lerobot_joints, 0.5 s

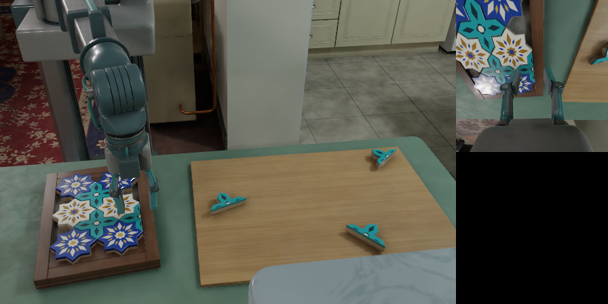R joints -15 88 117 113 0 -88 12, 715 184 68, 0 0 -100, -6 100 0, 45. Torso joints 545. Camera 1363 269 637, -80 10 -59, 13 99 0
{"j1.pos": -15.4, "j2.pos": 88.4, "j3.pos": 116.6, "j4.pos": 113.3, "j5.pos": 0.2, "j6.pos": -88.4, "j7.pos": 11.7, "grip.pos": 47, "t1.pos": 545.0}

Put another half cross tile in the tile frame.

{"j1.pos": -26.4, "j2.pos": 89.3, "j3.pos": 123.3, "j4.pos": 120.2, "j5.pos": 0.0, "j6.pos": -89.2, "j7.pos": 36.3, "grip.pos": 53, "t1.pos": 545.0}
